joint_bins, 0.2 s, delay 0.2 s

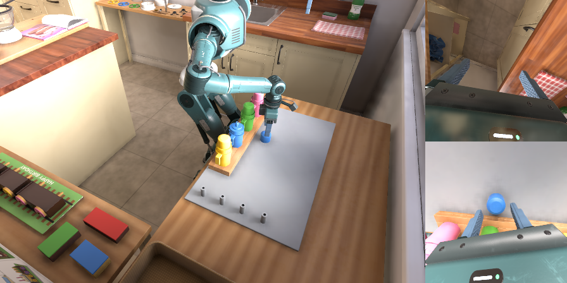R joints 78 82 -91 116 -98 79 25, 363 -381 72, 0 0 -100, 17 -98 0, 60. L joints -21 126 27 88 123 -92 14, 430 416 341, 0 0 -100, 0 100 0, 110. Torso joints 361. Base. Camera 400 -1276 791, -22 70 -68, 95 30 0

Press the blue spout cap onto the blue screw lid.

125 127 126 127 126 124 128 140 128 128 128 128 128 128 128 255 128 128 128 128
